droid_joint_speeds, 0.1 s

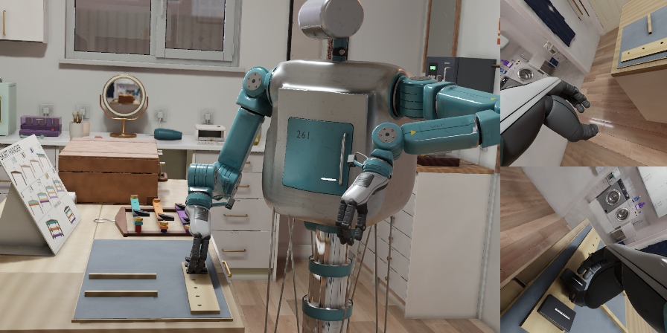R joints 18 13 -26 100 19 -69 -19, 477 -112 38, 14 -13 -98, 71 70 0, 35, tips 15 22 124, 24 72 125, 6 72 125. L joints 84 70 -99 131 38 -65 75, 420 273 172, 0 1 -100, -100 0 0, 34, tips 15 -22 124, 23 -72 125, 7 -72 125. Torso joints 415. Base. Camera 1704 910 530, -81 -57 -15, -58 81 5

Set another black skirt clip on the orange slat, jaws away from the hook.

[0.00, 0.00, 0.00, 0.00, 0.00, 0.00, 0.00, 0.63, 0.000, 0.000, 0.000, 0.000, 0.000, 0.000, 0.000, 0.000, 0.000, 0.00, 0.00, 0.00, 0.00, 0.00, 0.00, 0.00, 0.64, 0.000, 0.000, 0.000, 0.000, 0.000, 0.000, 0.000, 0.000, 0.000, 0.000, 0.000, 0.000, 0.00]
